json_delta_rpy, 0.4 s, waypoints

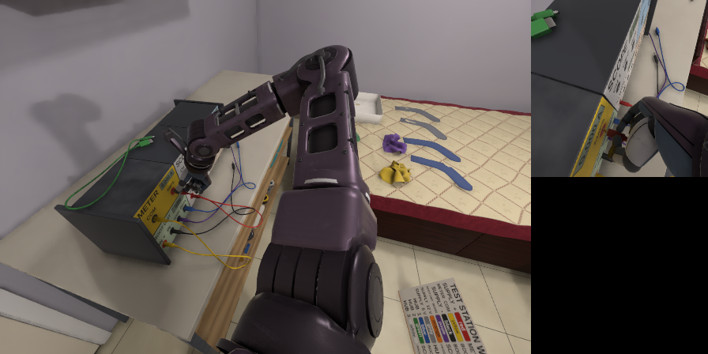R 448 -324 934, 36 65 -67, 15 -75 -64, 1, tips 14 28 91, 16 47 92, 5 38 53, -8 37 47, -18 35 43. Base. Head -65 44. Camera 82 -78 1369, 30 -64 -70, -91 -42 0

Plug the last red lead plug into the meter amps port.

{"arm": {"position": {"x": 11.5, "y": 5.0, "z": 1.2}, "rotation": {"roll": -0.6, "pitch": 3.8, "yaw": -2.6}, "grip": 0.00, "thumb": {"thumb_x": 3.9, "thumb_y": 18.5, "thumb_z": -11.5}, "index": {"index_x": 3.8, "index_y": -16.6, "index_z": -12.6}, "middle": {"middle_x": 0.0, "middle_y": 0.0, "middle_z": 0.1}, "ring": {"ring_x": -0.1, "ring_y": 0.2, "ring_z": -0.3}, "little": {"little_x": 0.5, "little_y": -0.7, "little_z": 0.7}}, "base": {"forward": 0.0, "left": -0.1, "turn_left": 0.0}}
